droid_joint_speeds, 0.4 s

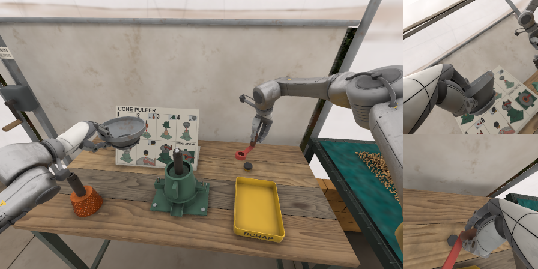R joints 90 53 -110 53 -76 63 -114, 758 -350 1042, -23 27 -93, 60 -71 -36, 19, tips 16 33 134, 25 68 136, 6 68 135, -11 63 132. L joints 24 55 -23 124 34 -38 30, 668 226 1158, 55 -33 -77, -65 41 -64, 0, tips 18 -45 133, 24 -57 135, 8 -57 135, -11 -61 131. Torso joints 822. Base. Head -9 36. Camera 145 -13 1537, 80 -12 -58, -15 -99 0

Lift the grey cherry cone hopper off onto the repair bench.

[0.00, 0.00, 0.00, 0.00, 0.00, 0.00, 0.00, 0.96, 0.000, 0.000, 0.000, 0.000, 0.000, 0.000, 0.000, 0.000, 0.000, 0.000, 0.000, 0.000, -0.31, -0.16, 0.26, -0.29, -0.34, 0.15, 0.01, 1.00, 0.000, 0.000, 0.000, 0.000, 0.000, 0.000, 0.000, 0.000, 0.000, 0.000, 0.000, 0.000, 0.000, 0.000, 0.000, 0.000, 0.00, 0.00]
